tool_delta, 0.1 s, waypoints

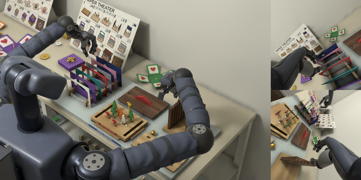R 147 1070 1319, 27 92 29, -60 -7 79, 28, tips 15 25 124, 24 68 125, 6 69 125, -10 40 66, -22 39 60. L -224 1055 1603, 0 100 0, -66 0 -75, 16, tips 15 -31 124, 23 -63 125, 6 -62 125, -10 -40 66, -21 -39 59. Base. Camera 2066, 0 62 78, 100 1 0

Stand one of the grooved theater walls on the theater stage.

R493483527496497479499t500500500i500500500m500500500r500500501l500500500 L500500500500500500499t500500500i501500500m500501500r499500500l500500500 B500500500
